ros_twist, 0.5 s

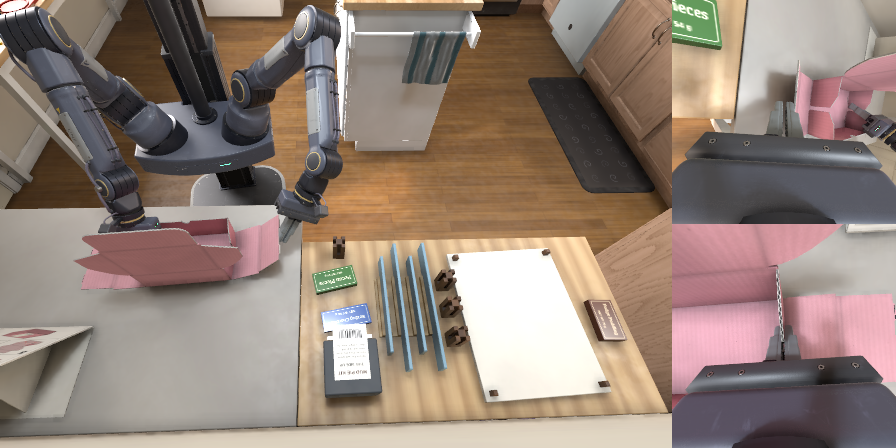R 551 -129 26, 52 -4 -85, -8 -100 0, 2. L 567 238 81, 38 -55 -74, -7 -82 57, 4. Base. Camera 998 286 839, -50 11 -86, 18 98 2

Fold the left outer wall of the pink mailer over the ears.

right_twist: {linear: {x: 0.000, y: 0.000, z: 0.000}, angular: {x: 0.00, y: 0.00, z: 0.00}}
right_gripper: {position: 0.000}
left_twist: {linear: {x: -0.014, y: -0.149, z: 0.071}, angular: {x: 0.00, y: 0.00, z: 0.00}}
left_gripper: {position: 0.055}
cmd_vel: {linear: {x: 0.000, y: 0.000}, angular: {z: 0.000}}
